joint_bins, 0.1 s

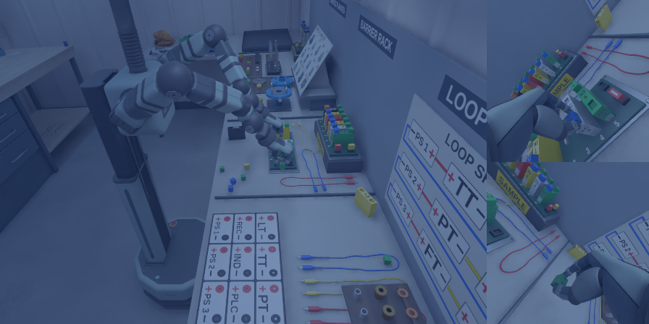R joints 133 29 27 104 30 8 -22, 574 -231 161, 1 0 -100, 100 -1 1, 8, tips 14 24 104, 13 51 105, 5 38 53, -8 36 47. L joints 123 -8 30 96 30 11 13, 562 33 100, 2 -3 -100, -100 -2 -2, 5, tips 12 -28 104, 13 -54 105, 5 -38 53, -8 -36 47. Torso joints 786. Base. Camera 508 -1075 796, -7 80 -59, 100 4 -7

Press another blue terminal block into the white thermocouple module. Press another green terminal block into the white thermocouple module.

128 128 128 128 128 128 128 0 128 128 128 128 128 128 128 128 128 128 128 128 128 128 128 128 128 128 128 0 128 128 128 128 128 128 128 128 128 128 128 128 128 128 128 128
